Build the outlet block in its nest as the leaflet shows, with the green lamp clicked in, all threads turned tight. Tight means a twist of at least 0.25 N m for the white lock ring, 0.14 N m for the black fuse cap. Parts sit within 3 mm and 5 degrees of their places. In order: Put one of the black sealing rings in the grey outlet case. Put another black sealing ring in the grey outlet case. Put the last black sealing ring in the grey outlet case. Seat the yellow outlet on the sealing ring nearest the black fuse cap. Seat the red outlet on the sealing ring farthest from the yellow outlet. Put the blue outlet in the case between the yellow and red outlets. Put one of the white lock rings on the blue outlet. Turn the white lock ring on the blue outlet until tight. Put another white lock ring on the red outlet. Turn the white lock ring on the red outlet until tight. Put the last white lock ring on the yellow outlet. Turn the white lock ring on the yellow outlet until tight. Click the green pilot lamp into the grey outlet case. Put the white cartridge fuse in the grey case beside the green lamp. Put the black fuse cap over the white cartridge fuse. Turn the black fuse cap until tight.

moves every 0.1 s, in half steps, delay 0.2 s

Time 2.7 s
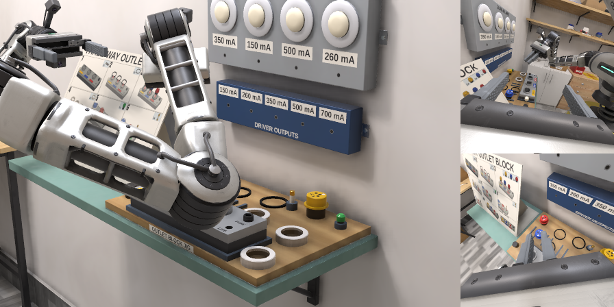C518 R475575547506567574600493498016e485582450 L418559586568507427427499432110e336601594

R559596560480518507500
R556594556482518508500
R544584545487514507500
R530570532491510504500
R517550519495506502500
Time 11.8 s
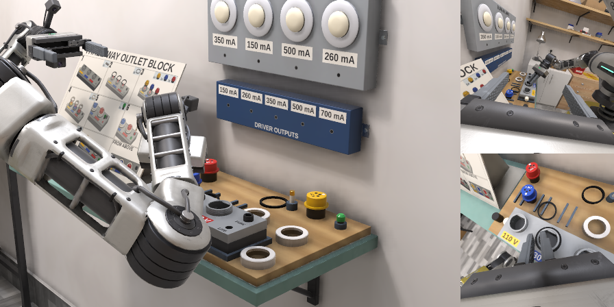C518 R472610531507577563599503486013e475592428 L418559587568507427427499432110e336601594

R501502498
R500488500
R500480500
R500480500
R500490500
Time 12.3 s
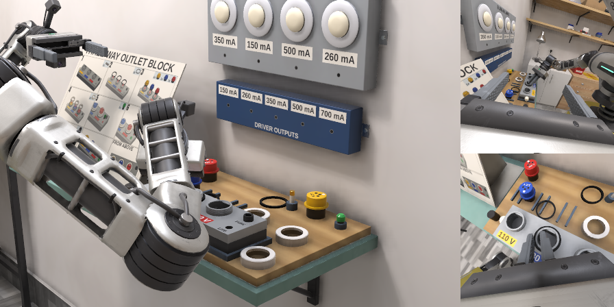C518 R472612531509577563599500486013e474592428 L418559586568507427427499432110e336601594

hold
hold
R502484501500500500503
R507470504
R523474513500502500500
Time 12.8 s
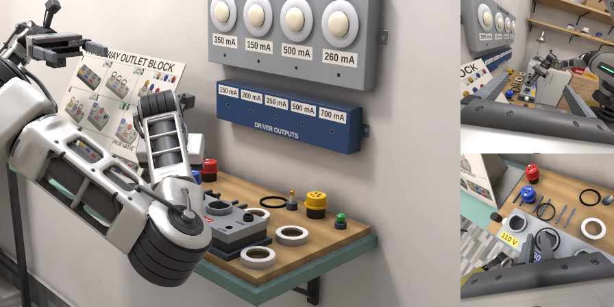C518 R472609531509577563599500486013e475592429 L418559586568507427427499432110e336601594

R543486526497504501500
R571502541496506500500
R593518551495508502500
R605528558495508502500
R605532558495508502500
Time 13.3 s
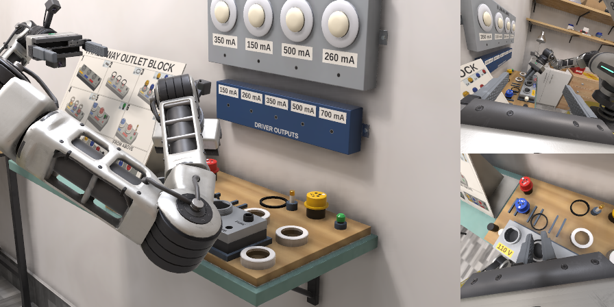C518 R481605536510578561599500484016e478590437 L418559586568507427427499432110e336601594

R593532551496508500500
R577526542496508500500
R553518529
R528510515
R511504504499502497500
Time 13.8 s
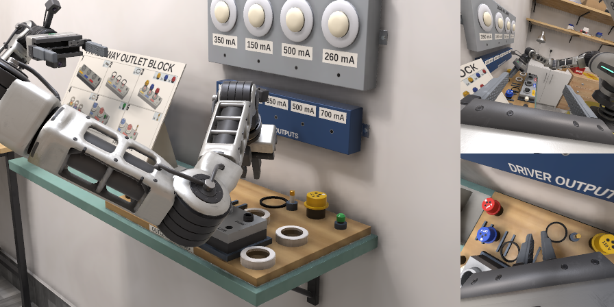C518 R508613551513582556597501476016e481588455 L418559586568507427427499432110e336601594

hold
R502500501
hold
R500502500
R500512500
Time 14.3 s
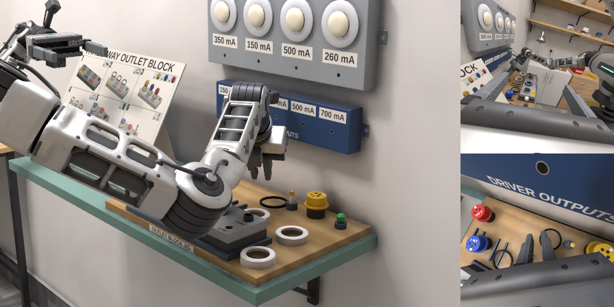C518 R510614553514582555597500475016e481588456 L418559587568507427427499432110e336601594

R500528500
R500544500
R500552500
R500540500
R500524500
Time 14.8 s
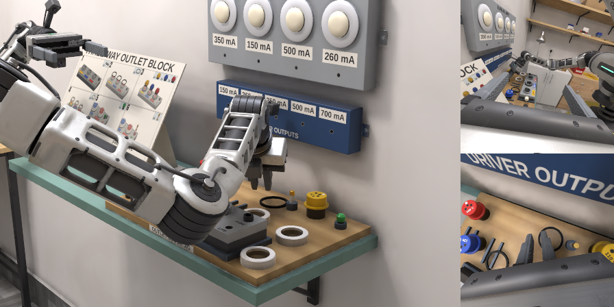C518 R510621553514582555597500475016e480590455 L418559586568507427427499432110e336601594

R500510500
hold
hold
R500500500502500501484
hold
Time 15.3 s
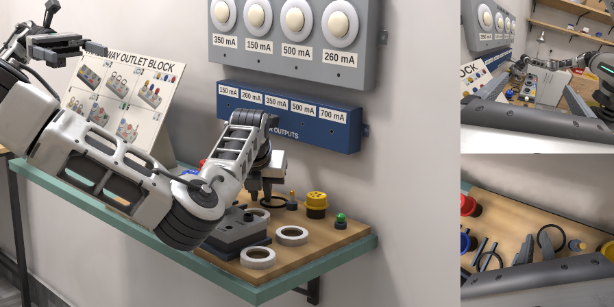C518 R510625553514582556597500476016e479592455 L418559586568507427427499432110e336601594

hold
hold
R500492500
R500480500
R497460496
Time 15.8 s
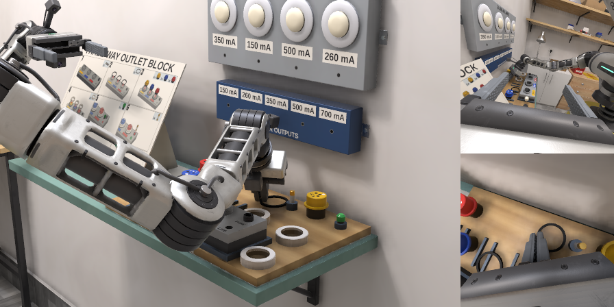C518 R510625553514582556597500476003e479592455 L418559586568507427427499432110e336601594

R492440489500502500500
R482434474
R469440458499502502500
R455454441499504502500
R441476424500506500500e490502426
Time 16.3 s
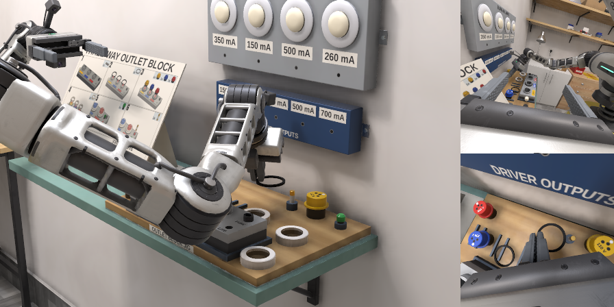C518 R506610547515582556597500474003e482588450 L418559587568507427427499432110e336601594

R435492414500506500500e482504412
R433500411499506502500
R436502417499506502500
R445506429
R460510448499502502500
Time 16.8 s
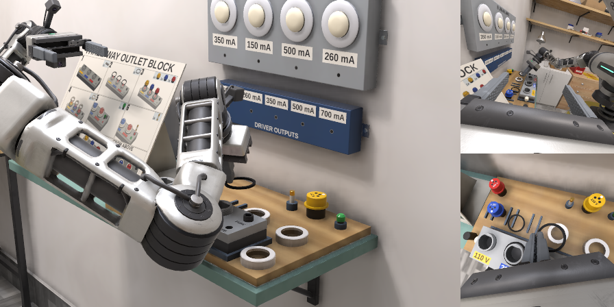C518 R490607525518582555595500468003e477587427 L418559586568507427427499432110e336601594

R476512469499502502500
R490510485
hold
hold
hold
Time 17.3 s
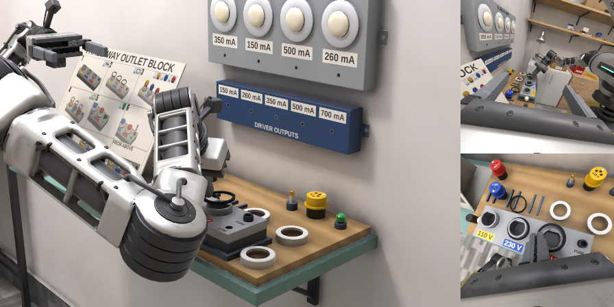C518 R484609517518582554594501467003e474584418 L418559586568507427427499432110e336601594

R500502500503500506500
R501504498506500515500
R502508496508500523500
R502510496509500525500
R503506499506500517500
R502504501502500508500
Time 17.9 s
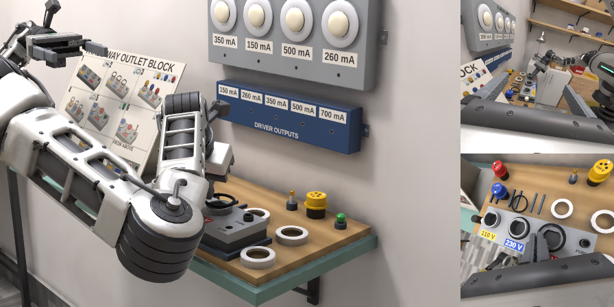C518 R484610517508581558594514467003e473582415 L418559586568507427427499432110e336601594

hold
R500500500
hold
hold
R500500500500500500510
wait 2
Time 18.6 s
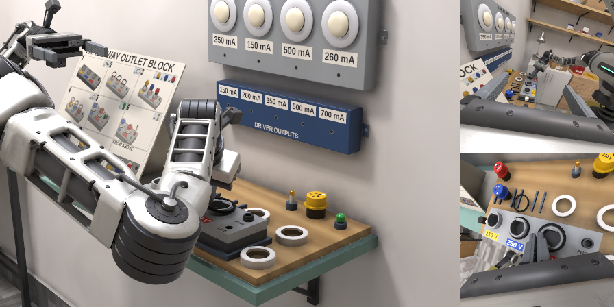C518 R484611517503580560593520468003e473582414 L418559586568507427427499432110e336601594

hold
R500498500
R500492500499500497500
R503492499497500489500
R505498498492500477500
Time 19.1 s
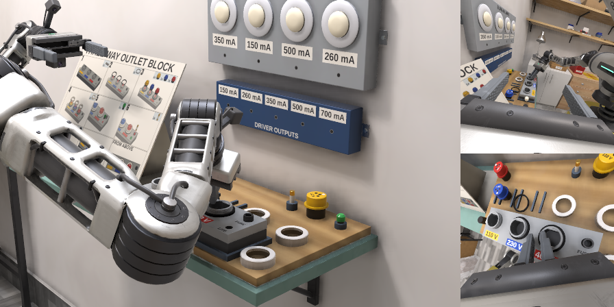C518 R484611517503580560592520468013e473582414 L418559586568507427427499432110e336601594

R505504498492500473500
R504508500494500478500
R504512502496500486500
R502516501
R501514498
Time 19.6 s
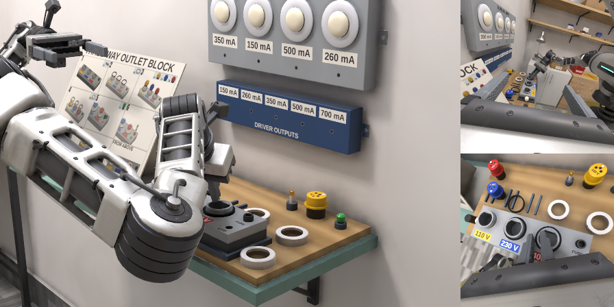C518 R485611517517581555594502467013e474583416 L418559586568507427427499432110e336601594

R501502498
R500490500
R500478500
R498480499
hold
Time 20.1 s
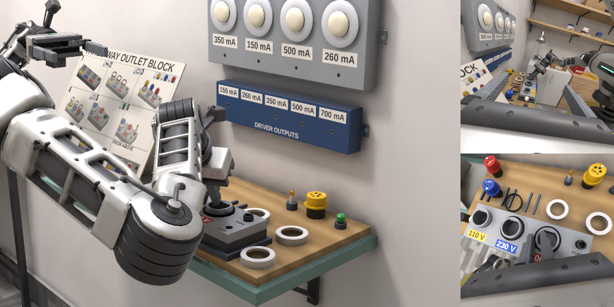C518 R486611517519581555594500467013e474583416 L418559586568507427427499432110e336601594

hold
hold
R501486503500500500504
R501472507
R504472523501494498500
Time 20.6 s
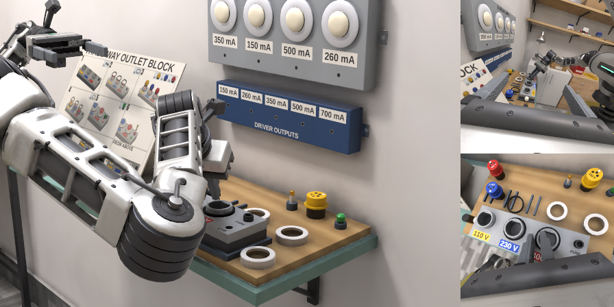C518 R486609516519581555594500467013e474583417 L418559586568507427427499432110e336601594

R505482544501486498500
R507490575502476496500
R507496600502470496500
R509504612503468495500
R509512608503468495500
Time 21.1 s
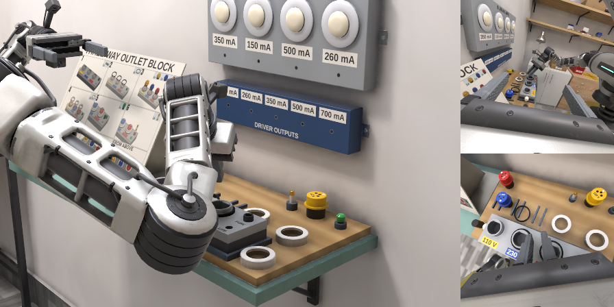C518 R487604526515581557597498477017e478586428 L418559586568507427427499432110e336601594

R507526586503474495500
R507540558502482496500
R504538530
R502526508503498499500
R500514500
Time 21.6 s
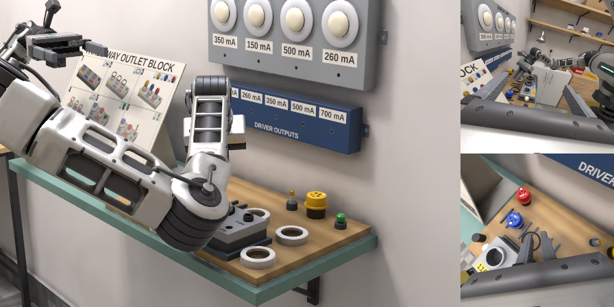C518 R489609551503579561600495502017e480590450 L418559587568507427427499432110e336601594

R501506498500500500500
hold
hold
R498512499
R498526499501500498500
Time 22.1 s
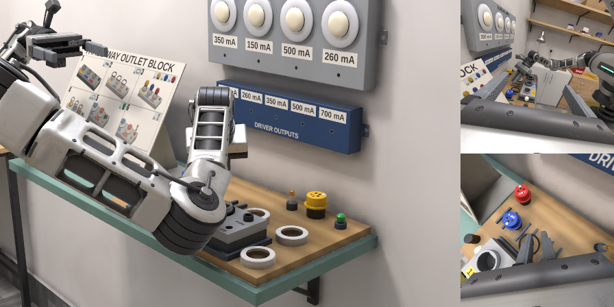C518 R489613552502579561600494503017e479591450 L418559587568507427427499432110e336601594

R498542499
R498548499
R498538499
R500522500
R502508501
